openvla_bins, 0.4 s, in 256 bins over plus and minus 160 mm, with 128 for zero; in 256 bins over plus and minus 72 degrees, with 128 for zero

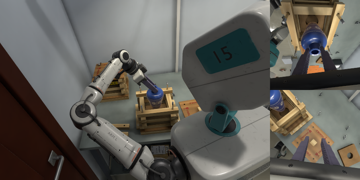R 369 -60 868, -12 52 84, 74 -52 43, 40. L 100 -12 886, 63 51 59, -20 -62 75, 34. Base. Camera 846, -14 -74 -66

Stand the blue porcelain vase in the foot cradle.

128 128 128 128 128 128 79 134 156 153 128 128 128 57 128 128 128
